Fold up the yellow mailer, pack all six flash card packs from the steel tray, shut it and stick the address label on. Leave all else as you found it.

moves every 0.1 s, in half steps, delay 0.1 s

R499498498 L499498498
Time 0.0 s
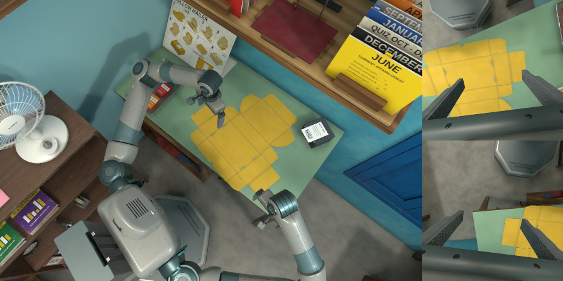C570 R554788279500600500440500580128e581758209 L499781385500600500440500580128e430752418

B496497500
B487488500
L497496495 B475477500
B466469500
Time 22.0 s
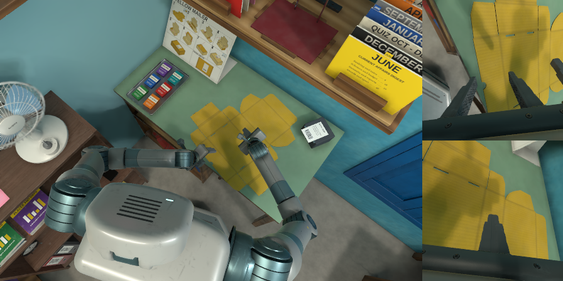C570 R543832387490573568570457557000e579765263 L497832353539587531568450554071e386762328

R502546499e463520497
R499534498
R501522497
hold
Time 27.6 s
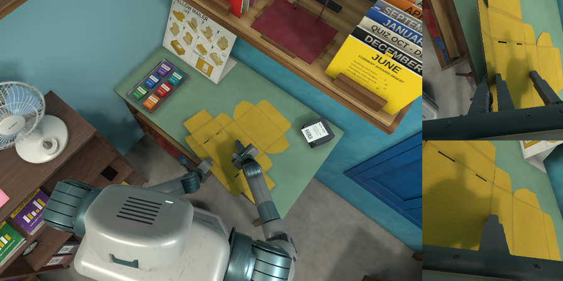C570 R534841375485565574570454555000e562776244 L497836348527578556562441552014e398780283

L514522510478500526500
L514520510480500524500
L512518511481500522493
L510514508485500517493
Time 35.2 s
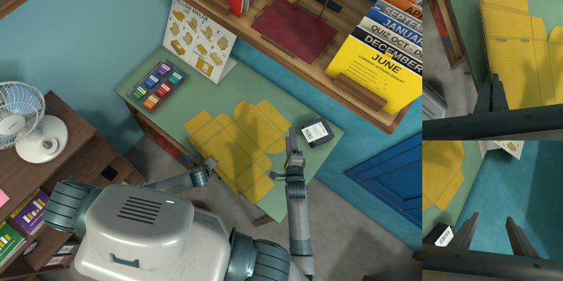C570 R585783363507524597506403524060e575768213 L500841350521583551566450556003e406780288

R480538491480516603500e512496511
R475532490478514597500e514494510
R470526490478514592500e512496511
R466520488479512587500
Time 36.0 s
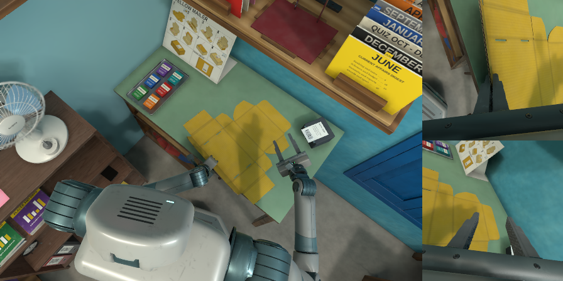C570 R578792361486542590588463531060e578767216 L500841350521583551566450556003e406780288

R468494490482506558500e514494508
R469494489485504552500
R473492491486504545500
R474492493488502538500
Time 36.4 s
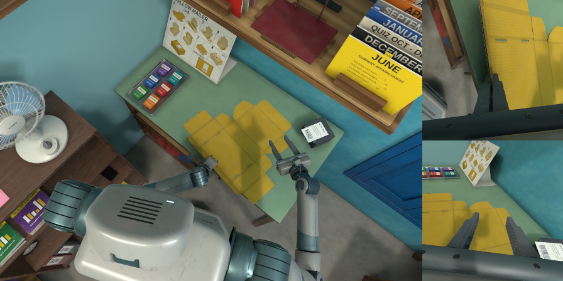C570 R573792359475544586596498529060e579767217 L500841350521583551566450556003e406780288

R477490493490502532500
R481492493493502526500
R485492495494502520500
R491494496
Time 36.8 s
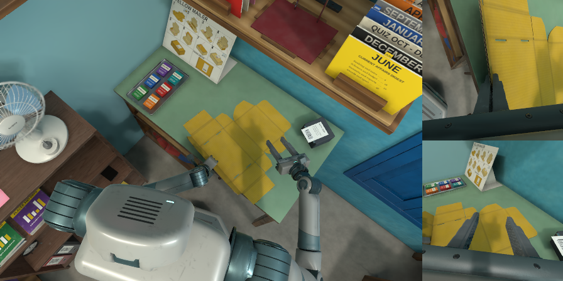C570 R570791358467543584594518528060e579767217 L500841350521583551566450556003e406780288

hold
hold
hold
hold
hold
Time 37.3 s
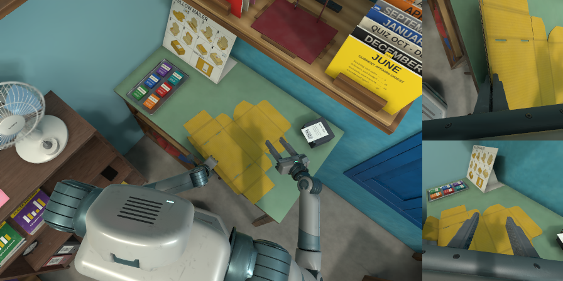C570 R569791358465542584594523527060e579767218 L500841350521583551566450556003e406780288

R497496499
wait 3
R506508494492498514500
R512518490484498527500
R519526486477496538500 L497498499497500499500
R522530486474496542500 L497492499495498496500
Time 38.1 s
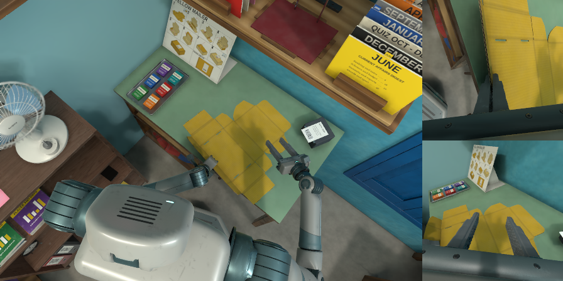C570 R570792357463543582592529527060e581766218 L500841350521583551566450556003e406780288

R522530486474496545500 L499488498491496494500
R521530489473494543500 L499484498490494492500
R522528491473494543500 L499482498490494492500
R522528491473492543500 L499482498490494492500
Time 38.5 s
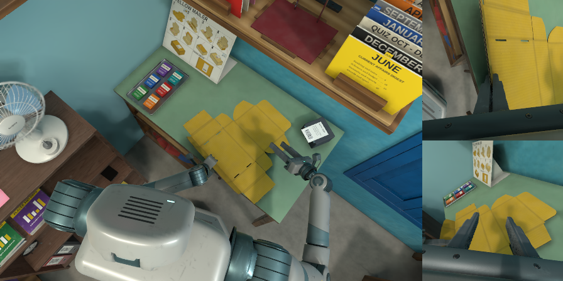C570 R573797356450543575581553523060e585764222 L500840350522584549564450558003e405780288

R525528491470494542500 L501484497490492492500
R526528493470494542500 L501484497490492492500
R526528493470494542500 L501484497490492492500
R526528493472494541500 L501482497490492492500
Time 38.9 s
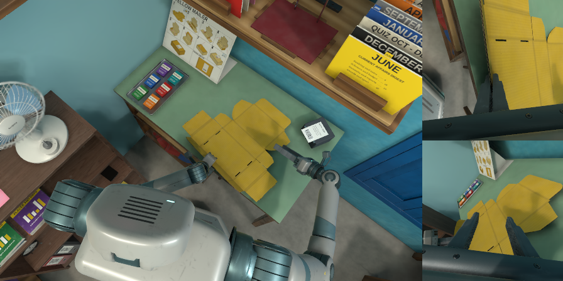C570 R577802354438541567565574516060e589762231 L500837350524585546560450562003e405780288

R524526492471494540500 L501482497489492490500
R524526492470494538500 L503482498489492490500
R523528495470494538500 L501482497489492490500
R518530495471496537500 L501484497490492492500
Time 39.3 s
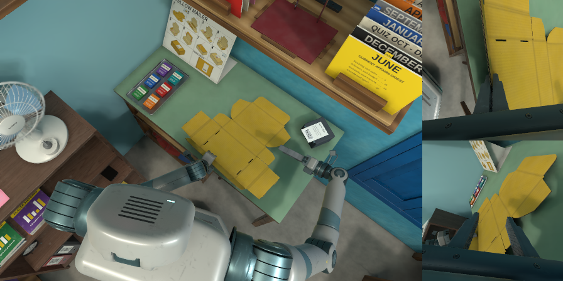C570 R582807353427535559546589505060e591761242 L500834350526586544556450566003e405780288

R509536499474498533500 L501484497490492492500
R499540503476498529500 L501484497490494492500
R490546506478500526500 L501488497491494494500
R485544510481500522500
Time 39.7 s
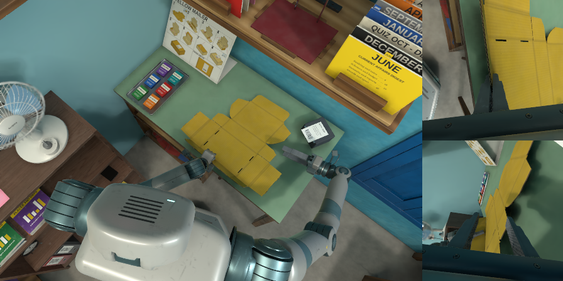C570 R584812353420527553527596492060e592758255 L501832350527587541551451570003e405780288

R485534507
hold
hold
hold
